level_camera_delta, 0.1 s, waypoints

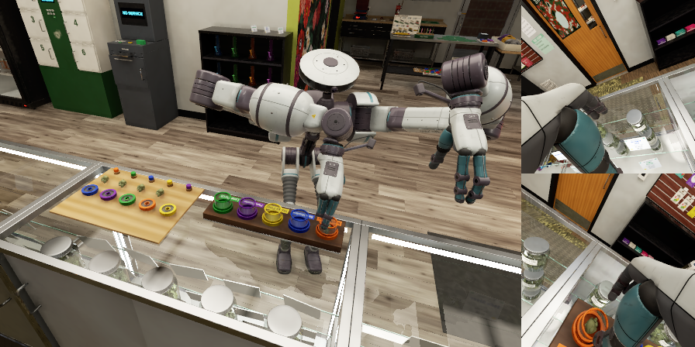R 200 571 679, 1 100 4, -33 4 -94, 39, tips 21 17 153, 21 99 155, 8 54 93. L 468 414 634, 0 100 0, -1 0 100, 119, tips 21 14 152, 30 -130 154, 6 -130 154. Base. Camera 678, 1 54 84, 100 -2 0

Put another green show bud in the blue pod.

R477491481497500502501t500500500i500500500m500500500 L500500499 B500500500
